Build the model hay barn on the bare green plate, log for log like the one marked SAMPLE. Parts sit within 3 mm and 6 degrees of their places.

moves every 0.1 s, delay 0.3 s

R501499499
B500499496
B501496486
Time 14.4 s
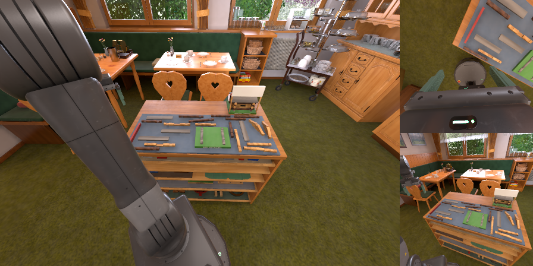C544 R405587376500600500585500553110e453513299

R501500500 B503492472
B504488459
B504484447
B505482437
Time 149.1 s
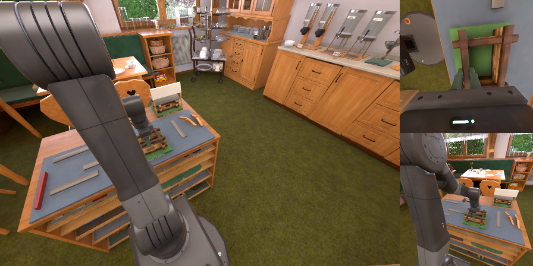C544 R436638370500600500449500586015e454514307

R501505499
R500503499
hold
R500500500
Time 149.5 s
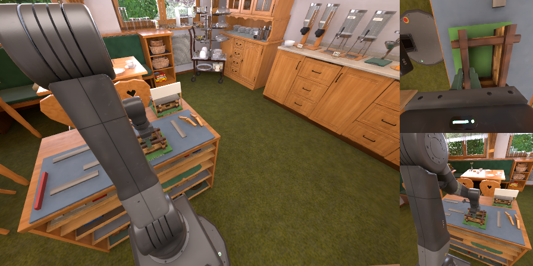C544 R436640370500600500448500586015e453515308

hold
hold
R500500499500500500511
hold
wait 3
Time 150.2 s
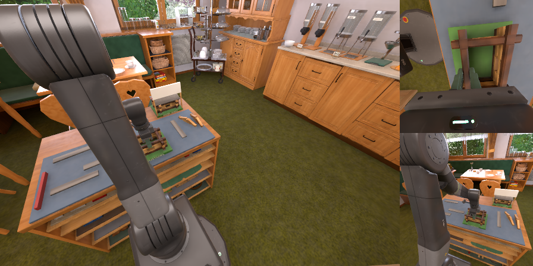C544 R436641370500600501448500586015e453515308

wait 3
R501488500
R503476503500501500500
R510471516500506500500
R518475529500511500500
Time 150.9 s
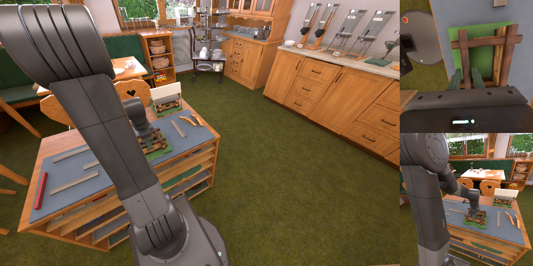C544 R436639370500600500448500586026e454515307

R523485536500515500500
R524495537500518500500
R524502537500519500500
R524504536500519500500
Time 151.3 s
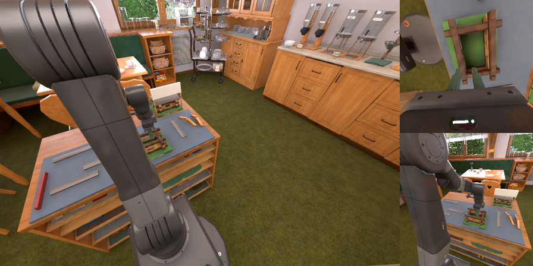C544 R442629381500600500461499592026e457514308

R524505536500520499500
R523505537500520499500
R523504536500519500500
R524504536501519500500
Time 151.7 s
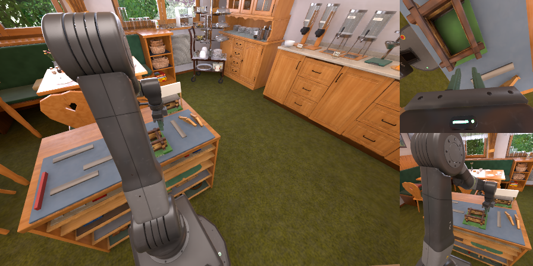C544 R453630397500600500489500599026e458519321

R524504536501519500500
R523505536501519500500
R523505536501519500500
R523505536500519500500
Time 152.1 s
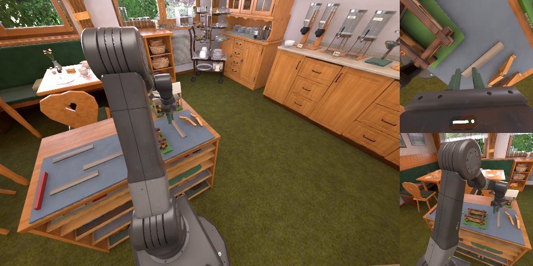C544 R463633413500600500518500598026e461525334

R523506535500519500500
R523510535501519499500
R521517531501516499500
R517522526500513500500
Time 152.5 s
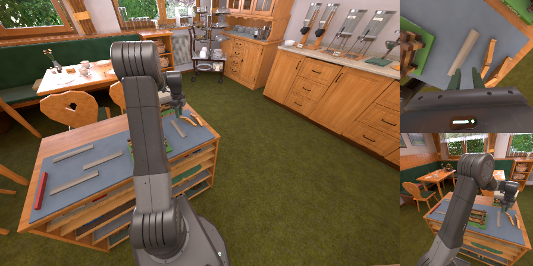C544 R473635428499600499545501589026e464534346

R510521516500508500500
R504517506
R500509500
hold
